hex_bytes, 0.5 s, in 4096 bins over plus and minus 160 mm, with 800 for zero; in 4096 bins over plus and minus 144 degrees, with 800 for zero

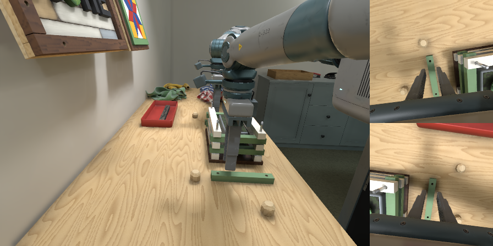R 139 271 856, 1 100 0, 7 0 100, 32. L 119 270 456, 0 100 0, 7 0 100, 32. Base. Camera 1127, 1 35 94, 100 -3 0

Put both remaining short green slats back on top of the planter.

7FE7FD8567FF8057FEC017FA8018588038007FFC01800800800
